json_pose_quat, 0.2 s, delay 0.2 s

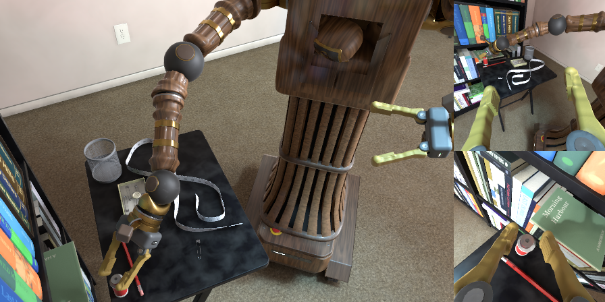R 753 -352 285, 74 -26 -62, -32 -95 0, 36. L 421 93 522, 8 -97 -23, -91 -16 39, 100. Camera 1014 -31 1020, -66 -21 -72, -30 95 1
{"right": {"position": [0.753, -0.352, 0.285], "rotation": [0.073, 0.887, -0.146, 0.431], "gripper": 0.036}, "left": {"position": [0.421, 0.093, 0.522], "rotation": [0.504, 0.673, -0.404, 0.360], "gripper": 0.100}}

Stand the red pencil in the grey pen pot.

{"right": {"position": [0.732, -0.362, 0.320], "rotation": [0.103, 0.876, -0.208, 0.423], "gripper": 0.059}, "left": {"position": [0.420, 0.093, 0.522], "rotation": [0.504, 0.672, -0.404, 0.361]}}
